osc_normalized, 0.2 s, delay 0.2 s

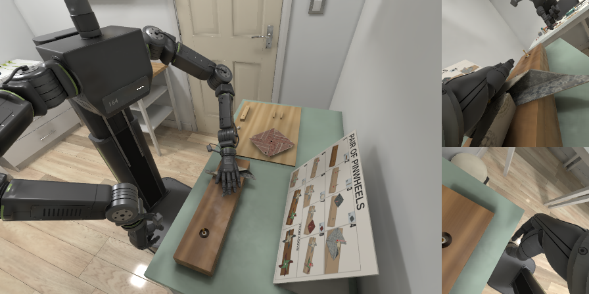R 439 -260 840, 0 60 -80, 1 -80 -60, 8, tips 12 25 104, 13 53 106, 5 37 62, -8 34 55, -18 33 50. L 501 22 787, 22 -42 -88, -52 71 -47, 25, tips 47 -87 62, 23 -120 82, 4 -129 86, -15 -122 82, -33 -104 71. Base. Camera 782 -376 1438, -43 60 -67, 84 54 -6

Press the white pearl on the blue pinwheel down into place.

[-0.002, -0.001, 0.001, 0.000, 0.000, 0.000, 0.81, 0.000, 0.000, 0.000, 0.000, 0.000, 0.000, 0.000, 0.000, 0.000, 0.000, 0.000, 0.000, 0.000, 0.000, 0.000, 0.005, 0.002, -0.027, 0.000, 0.000, 0.000, 0.38, 0.000, 0.000, 0.000, 0.000, 0.000, 0.000, 0.000, 0.000, 0.000, 0.000, 0.000, 0.000, 0.000, 0.000, 0.000, 0.000, 0.000, 0.000]
